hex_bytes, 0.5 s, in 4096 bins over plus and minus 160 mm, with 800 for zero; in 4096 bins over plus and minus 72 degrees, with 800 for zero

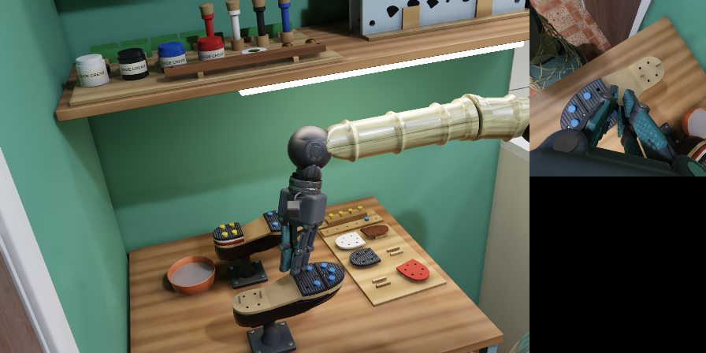R -1 611 783, -21 93 -30, -81 0 58, 11. Base. Camera 792, -5 46 88, 100 10 0

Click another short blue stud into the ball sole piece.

7D58078AA800800800FFD800800800
